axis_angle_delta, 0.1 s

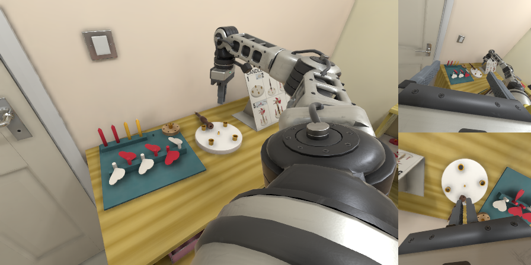R 341 -635 192, -1 0 -100, -9 100 0, 9. L 345 166 499, 45 -88 -17, -86 -48 20, 110. Base. Head -58 37. Camera 87 -74 488, 43 -68 -60, -84 -54 0

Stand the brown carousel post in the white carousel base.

right position: 0.1 -0.1 -0.1; rotation: -0.19 -0.33 0.93 1.5; gripper: 1.0
left position: 0.0 0.0 0.0
base: 0.0 0.0 0.0
